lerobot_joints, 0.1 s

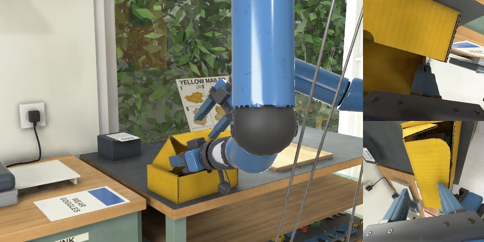R joints -33 -12 123 -2 -73 -61, 426 0 1052, 54 30 -78, -83 3 -56, 60. L joints -41 -21 95 -82 -41 101, 444 94 966, 95 4 -30, -8 99 -9, 2. Torso joints 845. Base. Camera -389 766 1283, 75 -63 -19, -64 -77 -1
{"right_j1.pos": -33.1, "right_j2.pos": -12.1, "right_j3.pos": 123.3, "right_j4.pos": -2.3, "right_j5.pos": -73.0, "right_j6.pos": -60.9, "right_grip.pos": 64, "left_j1.pos": -40.7, "left_j2.pos": -20.7, "left_j3.pos": 94.5, "left_j4.pos": -81.9, "left_j5.pos": -41.5, "left_j6.pos": 100.6, "left_grip.pos": 2, "t1.pos": 845.0, "forward.pos": 0.0, "left.pos": 0.0, "turn_left.pos": 0.0}

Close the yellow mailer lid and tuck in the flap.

{"right_j1.pos": -31.4, "right_j2.pos": -10.4, "right_j3.pos": 123.6, "right_j4.pos": 0.8, "right_j5.pos": -77.5, "right_j6.pos": -62.2, "right_grip.pos": 64, "left_j1.pos": -40.6, "left_j2.pos": -20.7, "left_j3.pos": 94.9, "left_j4.pos": -80.7, "left_j5.pos": -41.4, "left_j6.pos": 99.5, "left_grip.pos": 0, "t1.pos": 844.9, "forward.pos": -0.1, "left.pos": 0.0, "turn_left.pos": 0.0}
